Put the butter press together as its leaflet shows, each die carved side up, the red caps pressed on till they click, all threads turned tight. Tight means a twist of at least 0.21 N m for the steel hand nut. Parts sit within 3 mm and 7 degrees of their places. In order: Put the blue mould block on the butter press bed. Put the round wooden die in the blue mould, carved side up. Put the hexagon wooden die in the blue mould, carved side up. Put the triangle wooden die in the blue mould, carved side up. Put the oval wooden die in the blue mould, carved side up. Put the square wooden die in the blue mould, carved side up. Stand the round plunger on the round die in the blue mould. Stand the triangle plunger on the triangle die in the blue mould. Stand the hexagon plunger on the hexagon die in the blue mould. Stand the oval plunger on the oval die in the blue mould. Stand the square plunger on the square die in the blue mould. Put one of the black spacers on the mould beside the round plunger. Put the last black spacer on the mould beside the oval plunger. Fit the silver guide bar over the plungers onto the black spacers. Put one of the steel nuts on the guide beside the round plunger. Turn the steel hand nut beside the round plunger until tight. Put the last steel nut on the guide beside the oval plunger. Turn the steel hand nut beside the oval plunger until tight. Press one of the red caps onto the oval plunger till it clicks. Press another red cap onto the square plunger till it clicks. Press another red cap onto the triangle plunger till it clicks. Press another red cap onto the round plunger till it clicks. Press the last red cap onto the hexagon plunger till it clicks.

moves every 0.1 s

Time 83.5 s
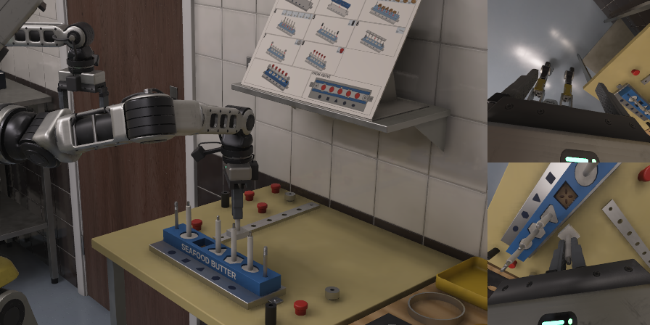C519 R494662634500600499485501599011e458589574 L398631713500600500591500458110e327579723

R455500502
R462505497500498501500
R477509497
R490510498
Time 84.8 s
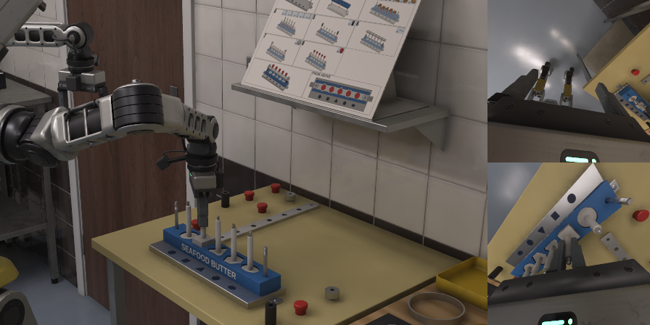C519 R478668633500600499482500598011e454585571 L398630713500600500591500458110e327579723

R500505500
R500504500
hold
hold
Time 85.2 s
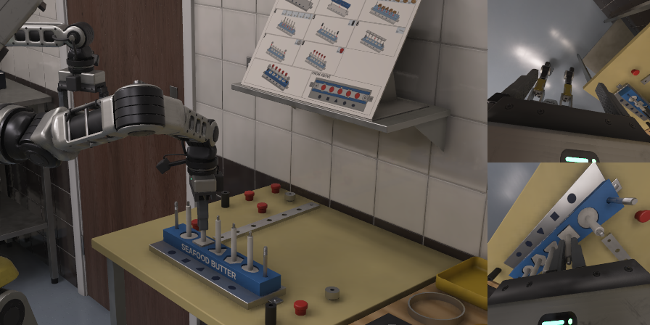C519 R478669633500600499482500598011e455585572 L398630713500600500591500458110e327579723

hold
R500503500
R500507500500500500510
R500506500500500500509
hold
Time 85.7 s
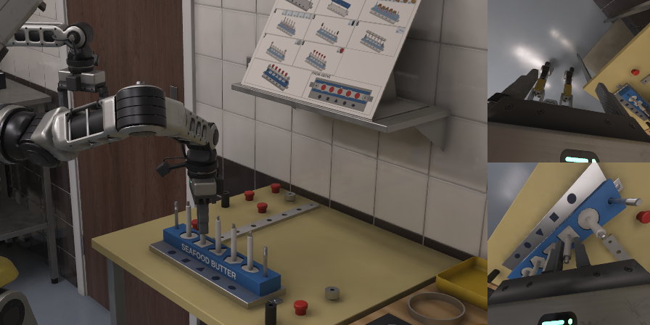C519 R478671633500600500482500598020e455586572 L398630713500600500591500458110e327579723

hold
R500498500
R500486500
R500473500
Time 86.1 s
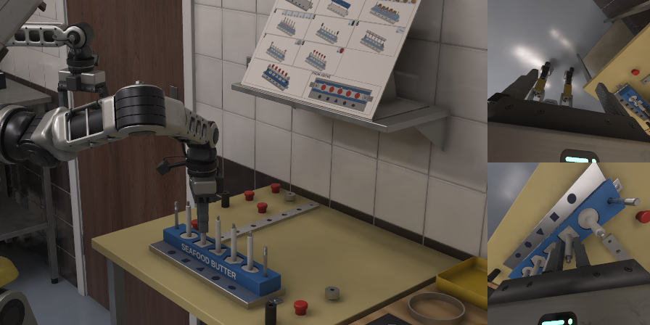C519 R478669633500600499482500598020e454585571 L398631713500600500591500458110e327579723

R500465500
R500464502501501499500
R501473509501502498500
R503485518500503498500
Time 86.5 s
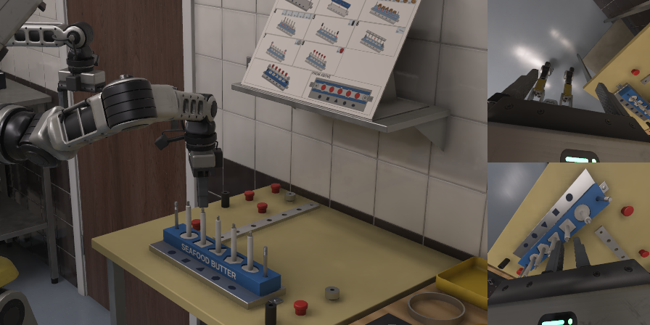C519 R478656634501600500483500599020e451582569 L398630713500600500591500458110e327579723

R506497530500504498500
R507506540500505497514
R506511541500505497500
R506512539500504497500
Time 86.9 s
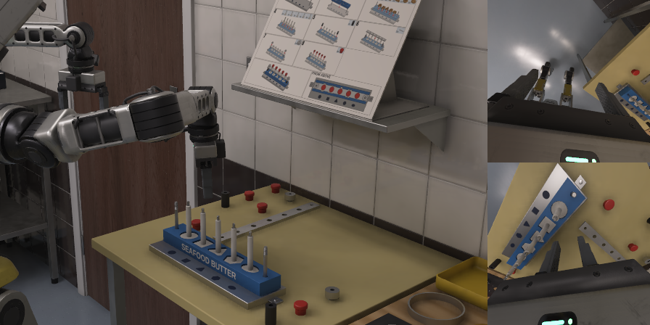C519 R480655648505600500489501599034e463592580 L398630713500600500591500458110e327579723

R506512536501504496500
R506513531501505496500e519580532
R505512528501505497500e510571536
R504510529501504497500e505548538
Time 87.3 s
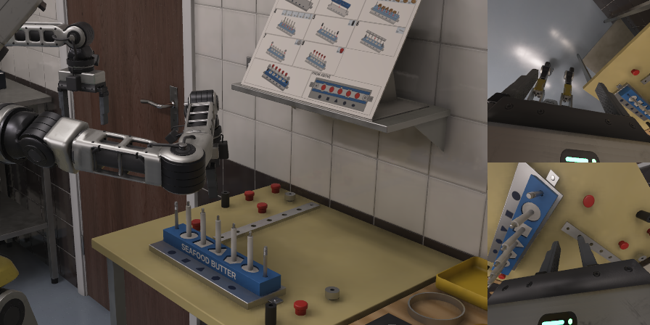C519 R483661664510600500498500600034e472623594 L399630713500600500591500458110e327578723

R504512534500505496500e503532540
R505515544500506495500e503521547
R505517550500507494500e502511551
R505516552500508494500e499506551
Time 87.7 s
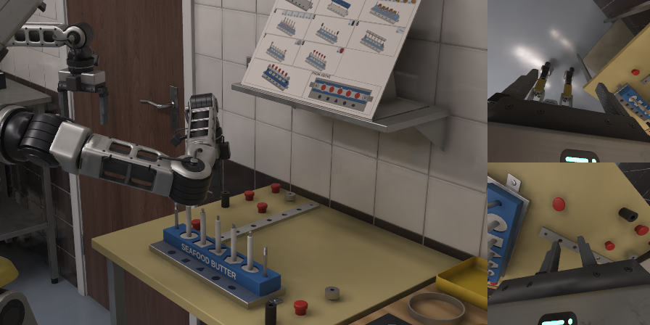C519 R485668682516599498507501600034e473633613 L398631713500600500591500458110e327579723

R504513552500508495500e495505553
R503511552500508496500
R501508551500508497500
R499505547500508497500
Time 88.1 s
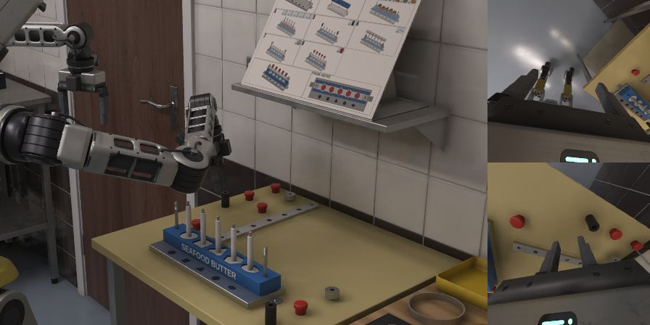C519 R486672704521598494520501598034e468635637 L398630713500600500591500458110e327579723

R499505536501506498500
R500507523501503498500
R502506511
R501503504
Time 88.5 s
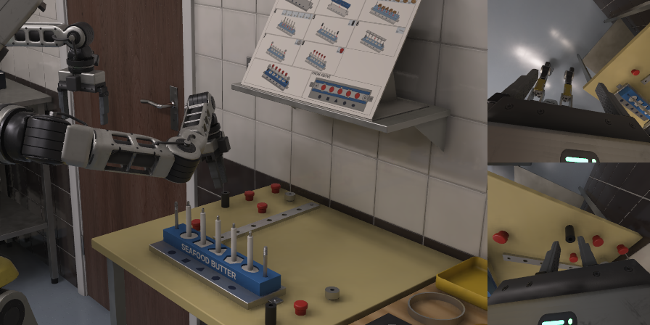C519 R485674715524597493525501597034e464635649 L398630713500600500591500458110e327579723

hold
hold
R501501500
R502508500500501500500
R504516499
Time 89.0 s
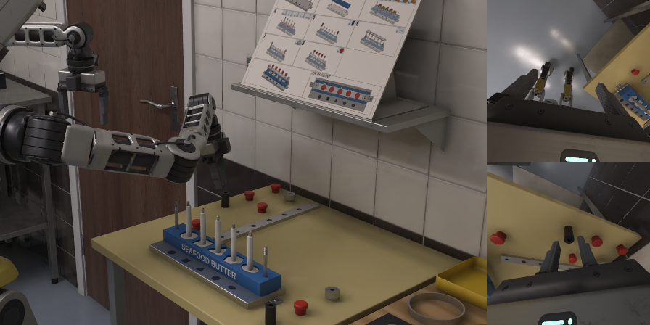C519 R486676716524597493526500597034e464635649 L398630713500600500591500458110e327579723

R505519499
R505518499
R504516499
R503514499
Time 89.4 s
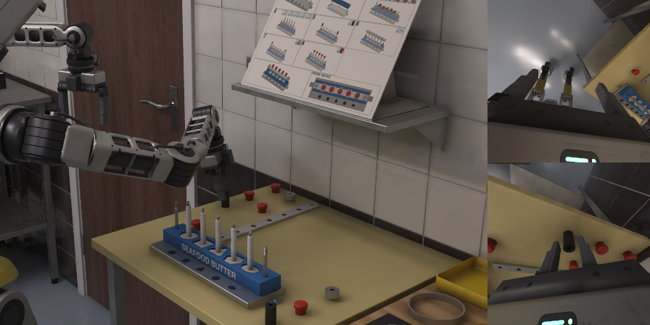C519 R488684715524597493526501596034e463637648 L398630713500600500591500458110e327579723

R502508500
hold
hold
R500500500500500500466
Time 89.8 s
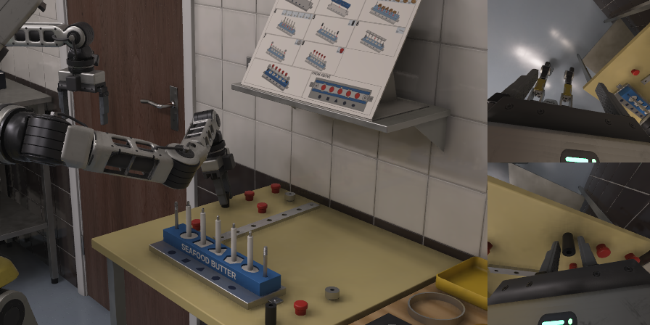C519 R489686715524597493526500597034e463638648 L398630713500600500591500458110e327579723

R500500500
hold
hold
R500499500
R499494497500499500500
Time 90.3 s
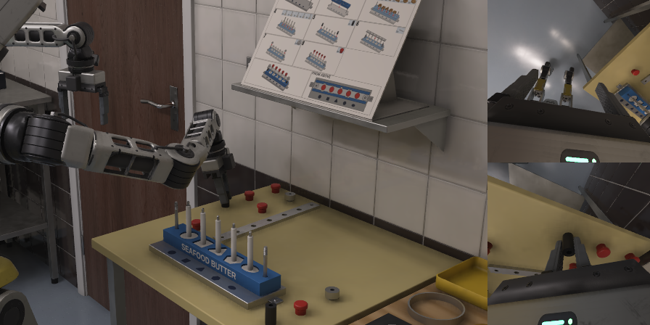C519 R489686715524597493526500597021e463638648 L398630713500600500591500458110e327579723

R497488493
R494484482500498502500
R490483472500497503500
R488480463501497503500
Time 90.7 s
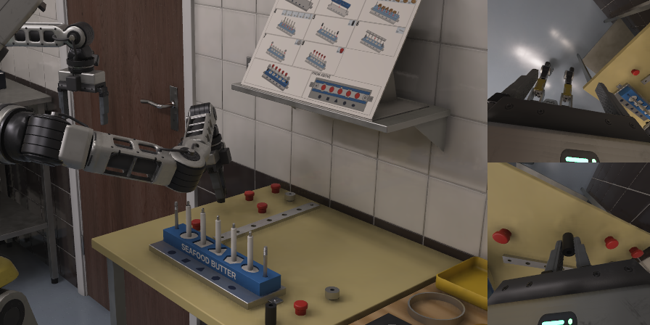C519 R485679706522597495522500597021e467637640 L398630713500600500591500458110e327579723

R487476457500497503500
R488473456500496503500e515480456
R488472456500495503500e513474456
R487471457500496501500e508477459
